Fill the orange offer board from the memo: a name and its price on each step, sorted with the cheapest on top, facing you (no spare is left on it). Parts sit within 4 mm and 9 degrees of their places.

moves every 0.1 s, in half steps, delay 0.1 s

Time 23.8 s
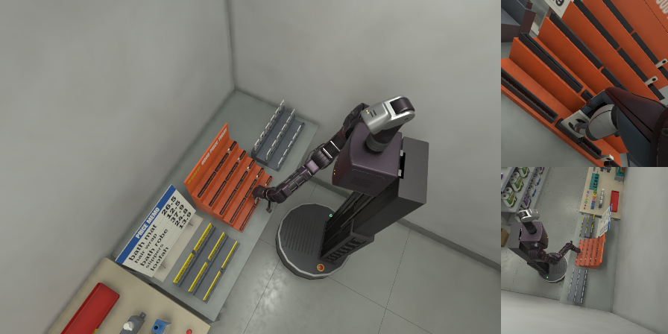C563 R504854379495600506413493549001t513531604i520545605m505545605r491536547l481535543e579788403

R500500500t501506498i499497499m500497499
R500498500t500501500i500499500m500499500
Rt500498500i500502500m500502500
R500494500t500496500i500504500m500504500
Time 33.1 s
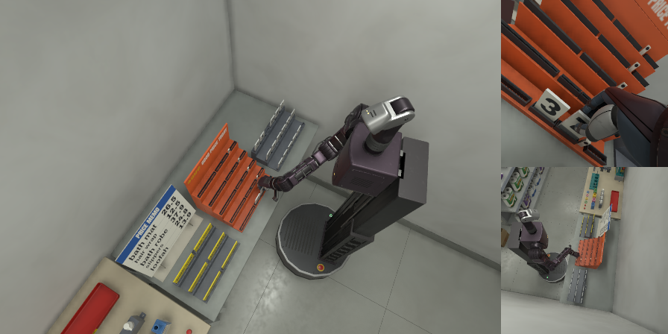C563 R511852392493600504414492550001t513531604i520545605m505545605r492536547l482535542e589789415

R499512497
hold
hold
hold
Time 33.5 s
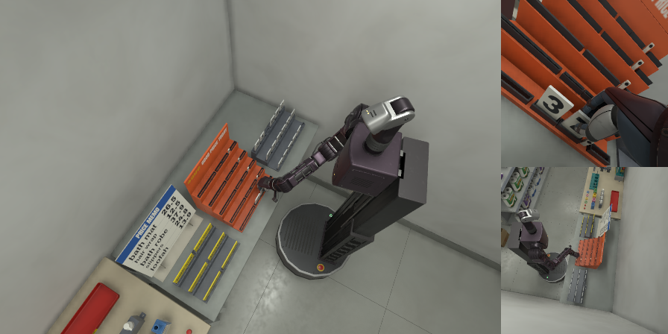C563 R511854391493600504414492550001t513531604i520545605m505545605r492536547l482535542e589789414

Rt501505498i500497499m500498499
Rt500501500i500499500m500499500
R500498500t500498500i500502500m500502500
R500494500t500496500i500504500m500504500
R501476498t500492500i500510500m500510500r500500501l500500501
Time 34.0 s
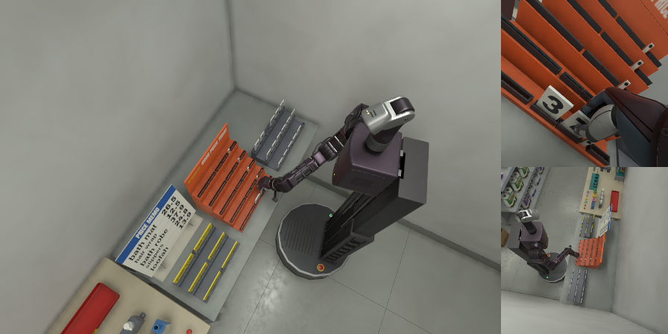C563 R511854392493600504414492550004t513530604i520546605m505547605r492536547l482535542e589789414

R504458501t500490500i500512500m500511500r500498503e508498520
R515450520t500493500r500499505l500499503e519496538
R526452542r500499503l501498505
R543470567501500503500r500500502
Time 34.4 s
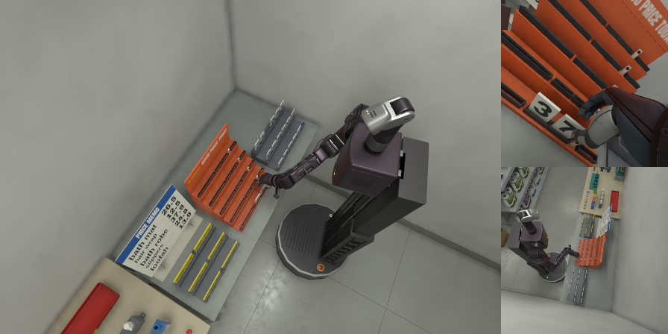C563 R513845394493600504414492550025t513520604i520558605m505557605r492534551l481534545e591789418

R554484585r500500502l500500502
R561494596503500503500l500500501e566472581
R559496595503498503500r500500502l500500501e561464582
R560498594r500500502e561458577
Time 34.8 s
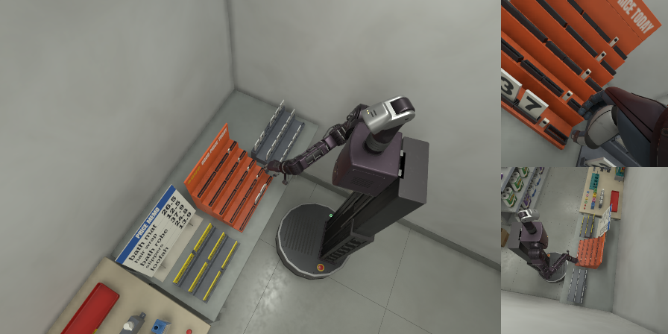C563 R526842414490599505414489549026t513520604i520559605m505558605r492534553l482533548e606784437

R560496594501500503500l500500501e561454571
R560496594503500503500e558448566
R558498591r500500501e553444562
R556500590501500503500l501500501e547444556
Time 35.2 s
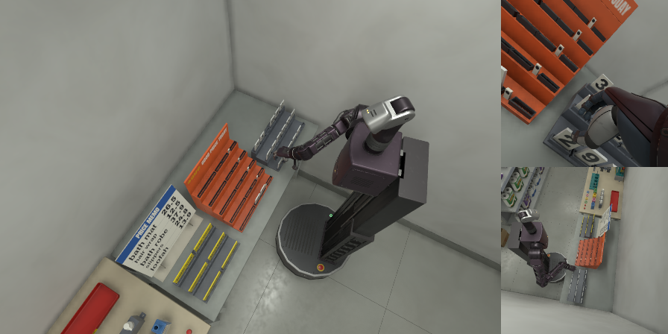C563 R537841432488599506413487548026t513520604i520559605m505558605r492534555l482533549e615776448

R551506582501500503500e538448544
R533520553e521474520
R514530521
R502524501
